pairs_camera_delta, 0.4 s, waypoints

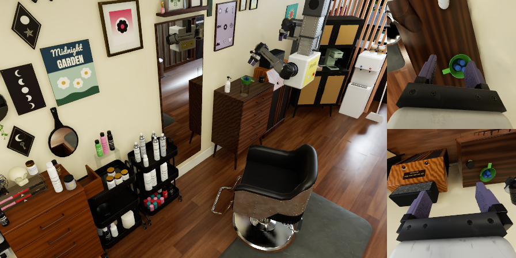R 963 -974 2843, 0 84 55, -67 40 -62, 94. L 623 -710 2854, -54 79 29, -35 -52 78, 60. Base. Camera 2163, 1 -84 -55

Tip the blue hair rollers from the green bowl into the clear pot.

R: position x=+0 y=+0 z=+0 | L: position x=+22 y=+47 z=+42 rotation rx=-0.7 ry=+21.0 rz=+24.6
